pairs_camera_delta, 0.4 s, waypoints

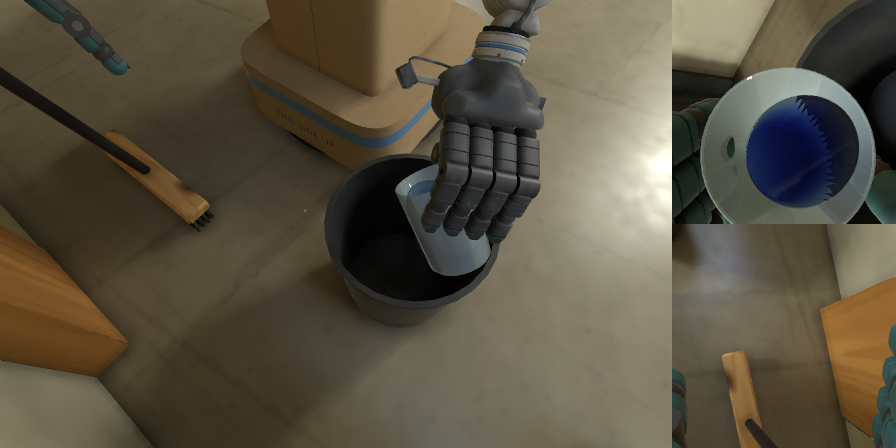R -409 -204 523, 13 78 61, -78 46 -42, 156, tips 0 -96 181, 43 93 184, 14 93 184, -14 93 184, -43 93 184. L 156 -26 507, -19 92 33, -6 -35 94, 84, tips 0 59 180, 43 -51 183, 14 -51 183, -14 -51 183, -43 -51 183. Camera 833, -7 -47 -88

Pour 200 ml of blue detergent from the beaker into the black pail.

R: position x=+0 y=+0 z=+0 index index_x=+0 index_y=+0 index_z=+0 middle middle_x=+0 middle_y=+0 middle_z=+0 ring ring_x=+0 ring_y=+0 ring_z=+0 little little_x=+0 little_y=+0 little_z=+0 | L: position x=-1 y=+0 z=-1 rotation rx=-1.6 ry=+1.3 rz=+0.0 grip=-15 thumb thumb_x=+0 thumb_y=-21 thumb_z=-2 index index_x=+0 index_y=+10 index_z=-1 middle middle_x=+0 middle_y=+11 middle_z=-1 ring ring_x=+0 ring_y=+9 ring_z=-1 little little_x=+0 little_y=+9 little_z=-1
